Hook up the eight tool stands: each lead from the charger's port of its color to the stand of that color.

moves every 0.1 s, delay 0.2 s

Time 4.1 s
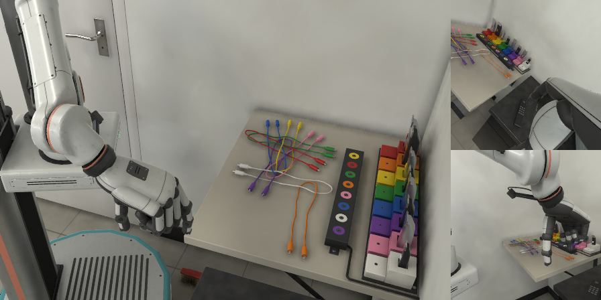C537 R473680422505600502599495486069t522504677i522626678m509562606r486557593l469556585e401572506

R536516501500517495500t500511500i500488495
R534516501501517495500t500510497i500488488
R534516502501518495500t500510492i502488480
R532515502501518495500t500510484i502489484
R531514503502519496500t501507485i502490491
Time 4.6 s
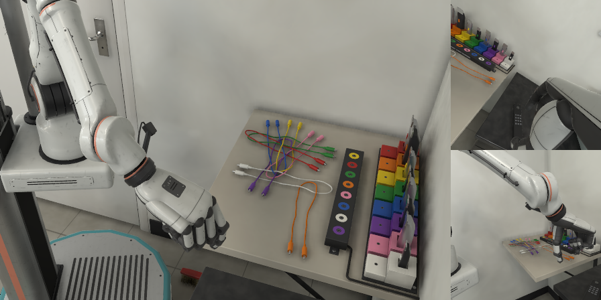C537 R494691422513599503588489453037t522524671i523602661m509562606r486557593l469556585e406573503

R529513503502519496500t500503491i501491498
R528513503502519496500t501506493
R527511503502519496500t502511495
R525509504502518497500t502511496
R522507504502517498500t500503500i501493497m500500498r500501499l501500499
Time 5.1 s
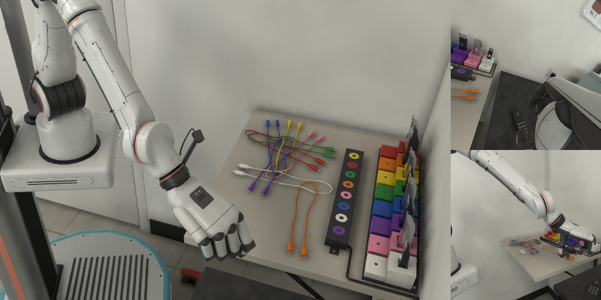C537 R509698423520598502568488428022t523534656i524593657m509562605r486557593l469556585e414575501

R524508505503519497500t500500499i500499500m501500500r500501500l501500500
R527508506503521497500t500501499i500497499m500501500
R526509507503522497500t501511496i501492497m500500497r500500497l500500497
R523509507503521498500t501502500i500502500m500500501r500500501l500499500
R521508508502520498500t500499501m500500502l500500501
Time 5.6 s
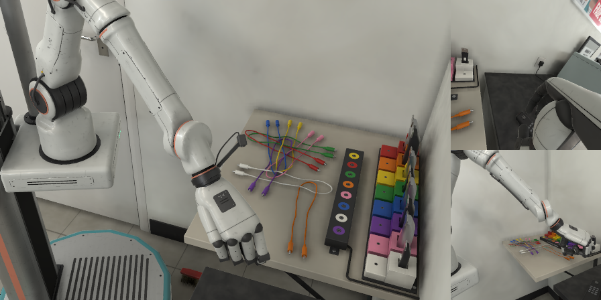C537 R522704425525597500537491407012t524542654i525588655m509562604r486557593l470556584e425578501

R520507509502520498500t500496502
R520507510502520498500i499502501
R519508510502520498500
R518508511501520498500
R518507512501520498500
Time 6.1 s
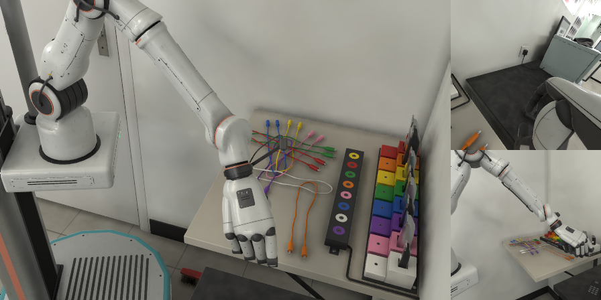C537 R533708430528596495499495400014t524541655i524592656m509562606r486557594l470556585e438584502

R518506514501519498500
R517506514501519497500
R516505514500519497500
R515505514500518498500
R515505514500517497500
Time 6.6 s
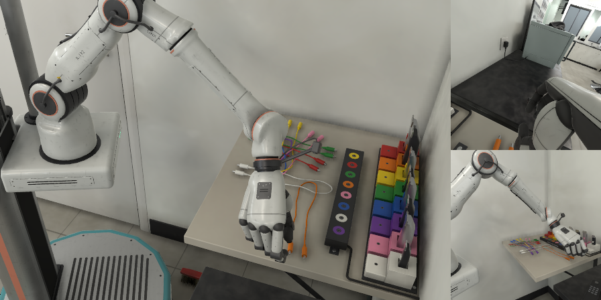C537 R543712436530594485462497408014t524541655i524592656m509562606r486557594l470556585e452594505

R515505514499517497500
R515504515498517497500
R514505515498515497500
R513507514499513496500
R510509512499511497500
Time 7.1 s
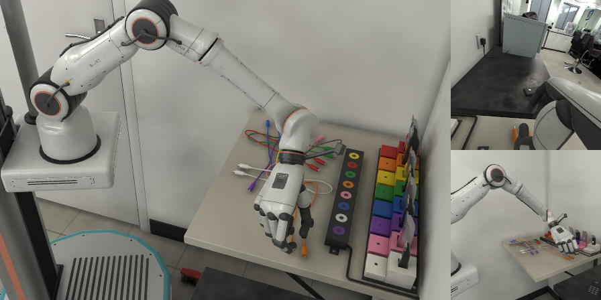C537 R551715444528592473434498425014t524541655i524592656m509562606r486557594l470556585e464605508

R506511508499507498500
R503513505499504499500
R501511502
R500508501500500499500
hold
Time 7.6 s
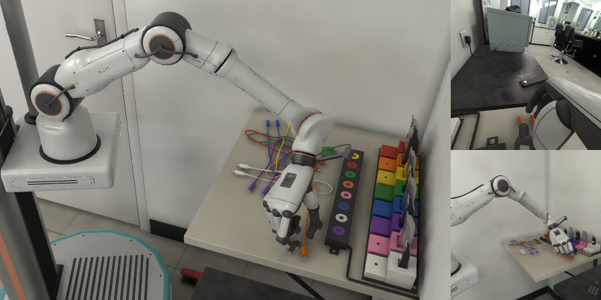C537 R555721447527591468425499434014t524541655i524592656m509562606r486557594l470556585e470614510

hold
hold
R499499500
hold
R498499500
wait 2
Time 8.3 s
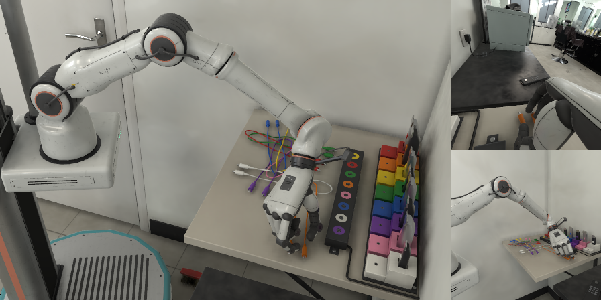C537 R554722447528591468425500434014t524541655i524592656m509562606r486557594l470556585e470614510

hold
R498506495
R498513491
R500514491
R501510495500500500500
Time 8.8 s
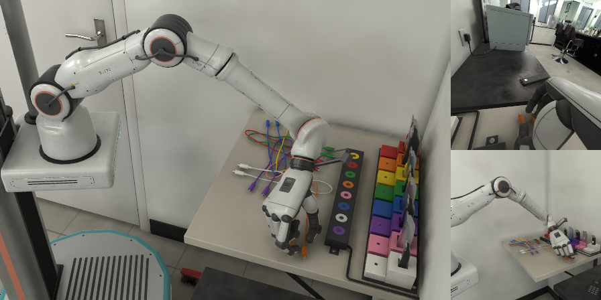C537 R554726445528591468425500434014t524541655i524592656m509562606r486557594l470556585e471616508

R500507498
R499506500
R499507500
Ri500501501
hold
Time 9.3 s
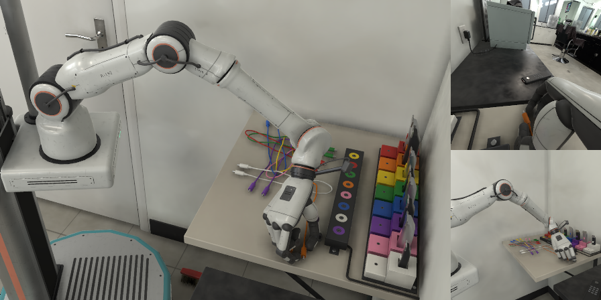C537 R555728444528591468425500434013t525542654i525592655m509562606r486557594l470556585e472618508

Rt499499502
Rt499502502i499499502
R499505500t500504501i500497501
R498504500i500496501
R498504500i500496501
R498504500501500501500t499500500i500499500m500500499r500500499
R498504500500500500500t500506498i501494498m500500496r500500496l501500497
Rt500512495i502489495m500499495l501500496
Rt500513495i502488495m500500495r500500496l501501496
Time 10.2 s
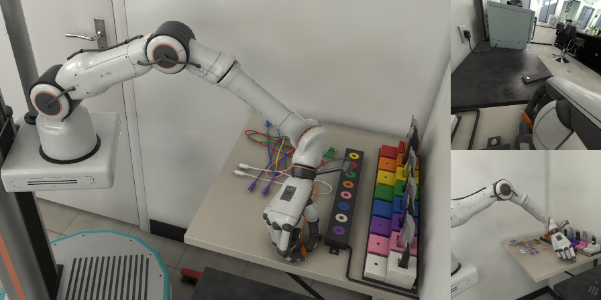C537 R555728444528591469425500434008t525545654i525587656m509562605r486557594l470556585e472618508

R498502500501501501500t500510497i501490496m500500495r500500496l501501496
Rt500508498i501492497m500500496r500500496
R498501500499500500500t501509498i502491497m500500496r500501496l501501497
Rt501510497i502490496m500500496r500501496l500501497
Rt501510497i502489496m500500496r500501496l500501497
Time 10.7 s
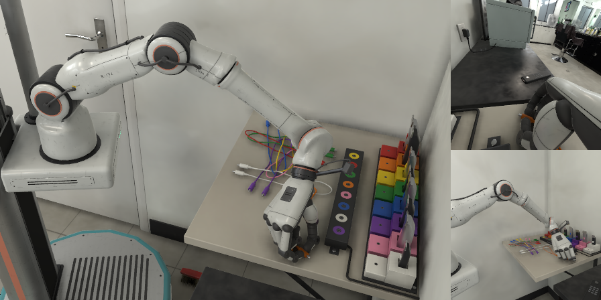C537 R555728444527591469425500434000t525553651i526581654m509562597r486557587l470557579e472618508

Rt501511496m500500496r499501496l500501497
hold
R499502500i502489495m500501497r499501497l500501497
R499498500
R499493500m500502498r500502498
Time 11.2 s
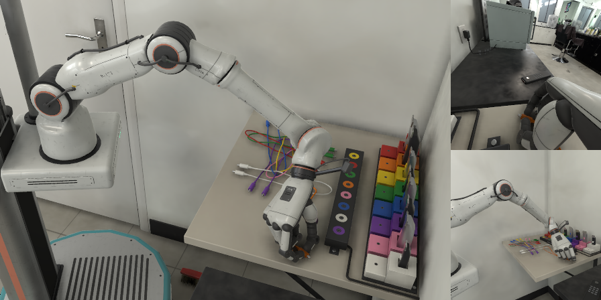C537 R555728444528591468425500434000t525553652i526580655m509562591r486559581l469559574e472618508

R499485500t501510496i501490495r500502499l500500499
R499479501t501506498i500494497r500502499
R502476503500497502500t501504499i500496498
R505476506500493504500
R510476511500486506500t502505498
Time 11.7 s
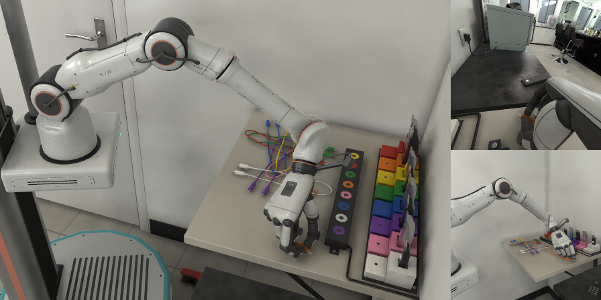C537 R555720445527591468426499433000t524553653i526580655m509564589r486561579l469559572e470614508

R515479516499480509500t502505498
R518484519498477512500t502506497i501495497
R519489521497475514500t501507497i501493497
R518492521497474514500t501509496i501492496
R517493522496474513500t502510495i502491495
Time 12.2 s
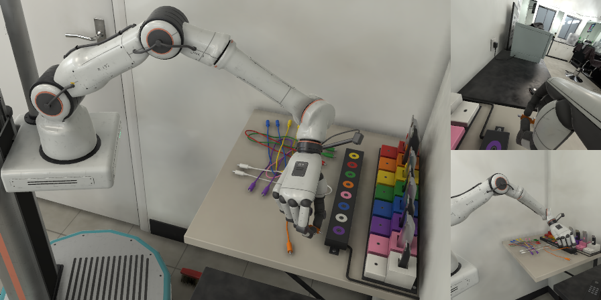C537 R562711452520595475452487413000t526553653i526580655m509564589r486561579l468559572e468611513

R516495521495475513500t502512494i502489494
R517496522495474513500
R518496523494474514500t502514494i503487494
R517495524493474514500
R516497523493475514500
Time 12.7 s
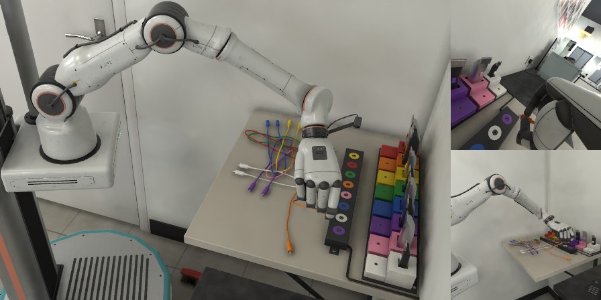C537 R571709464505596473504473404000t526553653i526580656m509564589r486561579l468559572e468610519

R516497523492475513500
R516497524492475513500
R515497524491475514500
R515497525490475514500
R515498525490476513500
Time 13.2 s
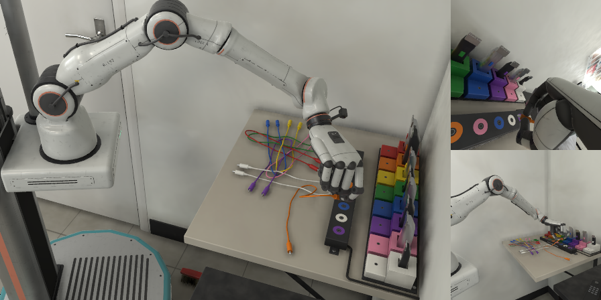C537 R581707477493590456559468426000t526554654i528580656m509564589r486561579l468559572e469610525

R514497524489476513500
R514498524488476514500
R513499524487476514500
R513499524487476513500
R511500522487478512500
